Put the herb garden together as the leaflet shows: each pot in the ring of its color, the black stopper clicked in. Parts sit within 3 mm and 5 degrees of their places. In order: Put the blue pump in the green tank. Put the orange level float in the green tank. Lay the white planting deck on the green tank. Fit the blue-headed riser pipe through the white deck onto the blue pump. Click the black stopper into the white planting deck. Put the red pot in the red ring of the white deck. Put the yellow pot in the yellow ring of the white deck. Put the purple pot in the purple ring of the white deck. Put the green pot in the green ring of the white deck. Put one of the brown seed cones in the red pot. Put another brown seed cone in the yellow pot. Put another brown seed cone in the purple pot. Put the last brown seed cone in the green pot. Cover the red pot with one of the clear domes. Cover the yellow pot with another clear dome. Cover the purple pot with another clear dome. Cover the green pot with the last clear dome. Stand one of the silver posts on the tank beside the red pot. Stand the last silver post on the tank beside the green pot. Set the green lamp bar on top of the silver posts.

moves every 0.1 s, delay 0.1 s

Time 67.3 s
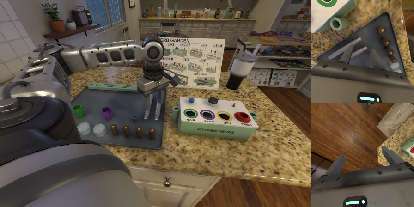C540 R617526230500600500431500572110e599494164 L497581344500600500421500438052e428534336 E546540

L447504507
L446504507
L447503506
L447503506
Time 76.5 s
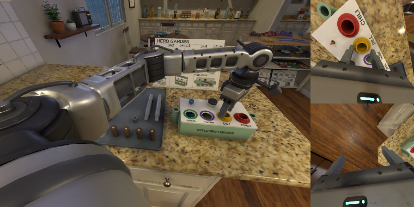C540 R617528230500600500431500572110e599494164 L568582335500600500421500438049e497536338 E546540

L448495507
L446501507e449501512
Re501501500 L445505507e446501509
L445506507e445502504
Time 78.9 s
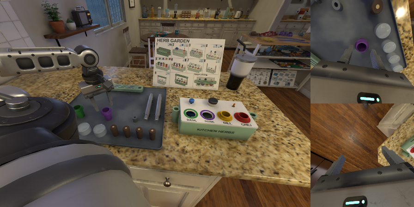C540 R617527230500600500431500572110e599494164 L445589350500600500421500438052e396523299 E546540

hold
L500506501
L500513501
L500515501e501504504
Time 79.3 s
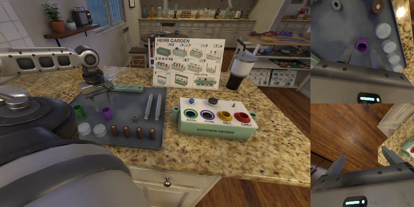C540 R617527230500600500431500572110e599494164 L445590351500600500421500438052e396523300 E546540

L500513500
L500508500
hold
hold
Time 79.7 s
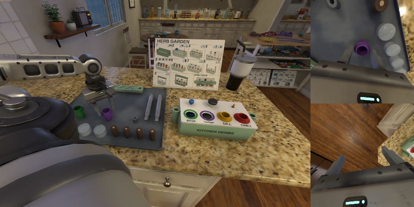C540 R617527230500600500431500572110e599495164 L445596351500600500421500438052e396525301 E546540

L500499500500500500473
hold
hold
hold
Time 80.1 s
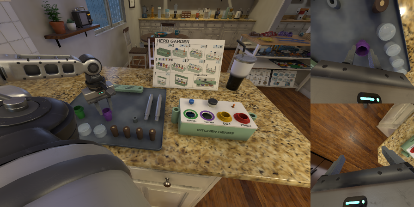C540 R617527230500600500431500572110e599495164 L445596351500600500422500438036e396525301 E546540

hold
hold
L507491499
L516482498
L530479497
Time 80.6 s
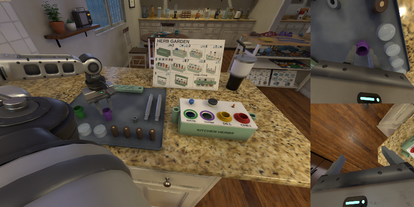C540 R617527230500600500431500572110e599495164 L446595351500600500422500438034e396525301 E546540

L542480495
L549482494
L550484493
L551485494
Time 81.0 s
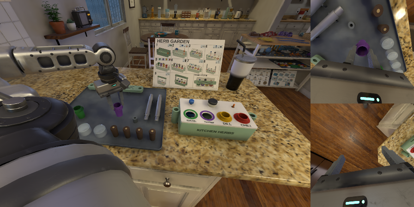C540 R617527230500600500431500572110e599495164 L463586349499600500421500438034e401527311 E546540

L551485494
L551485494
L551486494
L551486493
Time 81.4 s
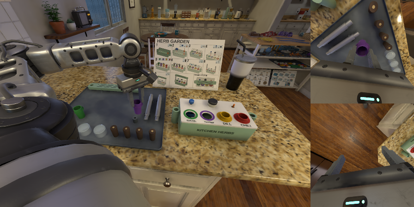C540 R617527230500600500431500572110e599495164 L485579346499600500422500438034e416531328 E546540

L551486493e548504529
L551487494
L551487494
L551490493
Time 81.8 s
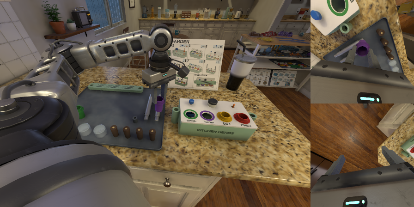C540 R617527230500600500431500572110e599495164 L507573343499600500422499438034e437534341 E546540

L552491493
L552494494e552494507
Re500501499 L552497494e550487502
L552500493e549489498
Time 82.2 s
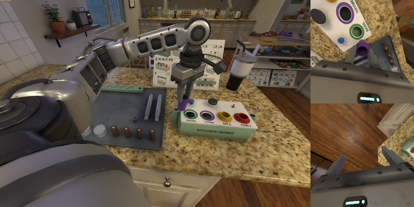C540 R617527230500600500431500572110e599494164 L530569340499600500422499438034e461533345 E546540

L550503494e546496495
L539508496e536501494
L525512497e524502495
L512508499e509504498
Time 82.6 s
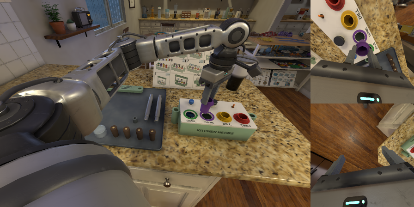C540 R617528230500600500431500572110e599495164 L550571337499600500422499438034e481531344 E546540

Le502503500
hold
L500501500
L500502500
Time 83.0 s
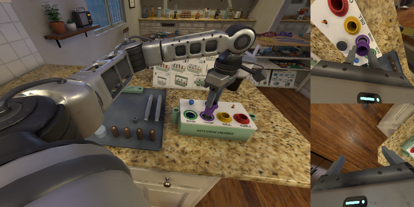C540 R617528230500600500431500572110e599495163 L554573337500600500422500438034e483532343 E546540

L499508500
L499514499
L499519499500500501500
L499521500
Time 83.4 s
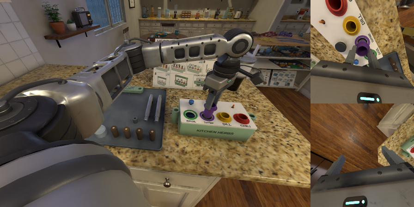C540 R617528230500600500431500572110e599495163 L554576336500600500422500438034e483534343 E546540

L500520500500500500500
L500517500
L500513500
L500510500
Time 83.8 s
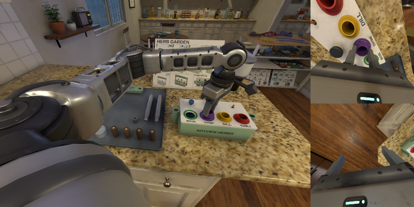C540 R617528230500600500431500572110e599495163 L553585336499600500422499438034e482538343 E546540

L500506500
L500502500500500500515
hold
hold
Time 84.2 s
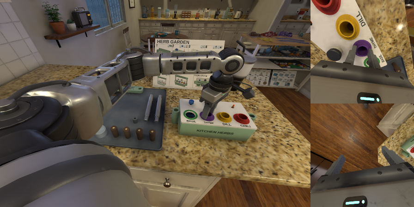C540 R617528230500600500431500572110e599495163 L553588336499600500422500438039e482539343 E546540

hold
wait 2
L497489500e499492501
L492478501e492486503
L475478503
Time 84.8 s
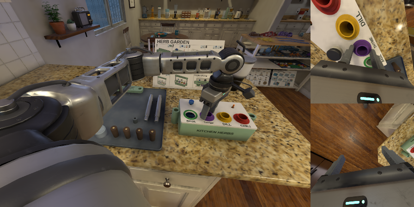C540 R617528230500600500431500572110e599495163 L553586336499600500421499438049e482538343 E546540

L458485505
L450493507
L448499506
L448503506
